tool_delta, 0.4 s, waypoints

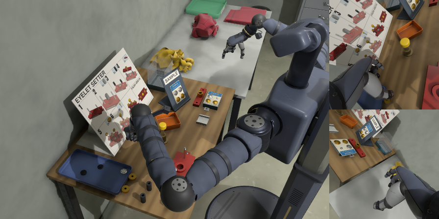R 365 876 1407, 0 100 0, -100 0 0, 58, tips 15 -3 124, 15 96 125, 6 44 74, -10 41 66, -21 39 59. L -87 901 799, 12 97 -21, 43 -25 -87, 48, tips 15 -3 124, 15 -90 125, 6 -44 74, -10 -40 66, -21 -39 60. Base. Camera 1004, 0 67 75, 100 0 0

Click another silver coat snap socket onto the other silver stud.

R500500500500500500499m500500500r500500500l499500499 L432542540497500496501t500500500i500501500m500500500r500500500l500500499 B500500500
